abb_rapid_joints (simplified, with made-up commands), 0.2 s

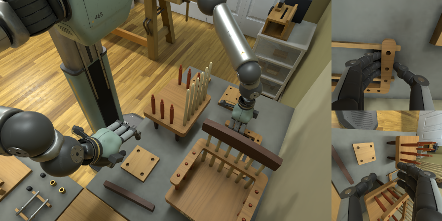R joints 108 84 -110 112 -66 35 34, 428 -318 261, 0 64 -77, 0 77 64, 46, tips 0 -32 145, 23 32 146, 0 32 146, -23 31 146. L joints 83 -1 -126 42 -56 17 50, 674 88 28, 8 1 -100, 1 100 1, 26, tips 0 23 145, 23 -20 147, 0 -21 147, -23 -20 147. Torso joints 812. Base. Camera 694 -522 823, -33 52 -79, 84 54 0
T_ROB_R: MoveAbsJ [107.9,84.5,-109.9,112.0,-66.0,35.4,34.1], v10, fine, tool0;
T_ROB_R: g_MoveTo 46.2;
T_ROB_R: Set_thumb [0.0,-32.3,144.9];
T_ROB_R: Set_index [23.0,31.5,146.3];
T_ROB_R: Set_middle [0.0,31.5,146.2];
T_ROB_R: Set_ring [-23.0,31.1,146.3];
T_ROB_L: MoveAbsJ [83.2,-0.6,-126.1,41.6,-56.4,17.2,50.4], v10, fine, tool0;
T_ROB_L: g_MoveTo 26.4;
T_ROB_L: Set_thumb [0.0,23.3,144.9];
T_ROB_L: Set_index [23.0,-20.1,147.0];
T_ROB_L: Set_middle [0.0,-20.8,146.5];
T_ROB_L: Set_ring [-23.0,-20.5,146.7];
Set_torso [812.4];
Set_base [0.0,0.0,0.0];

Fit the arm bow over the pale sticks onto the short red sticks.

T_ROB_R: g_MoveTo 46.5;
T_ROB_R: Set_thumb [0.0,-32.5,144.9];
T_ROB_R: Set_index [23.0,31.9,146.2];
T_ROB_R: Set_middle [0.0,31.4,146.2];
T_ROB_R: Set_ring [-23.0,30.9,146.3];
T_ROB_L: g_MoveTo 8.1;
T_ROB_L: Set_thumb [0.0,19.8,144.9];
T_ROB_L: Set_index [23.0,-19.1,147.0];
T_ROB_L: Set_middle [0.0,-15.2,146.5];
T_ROB_L: Set_ring [-23.0,-14.9,146.7];
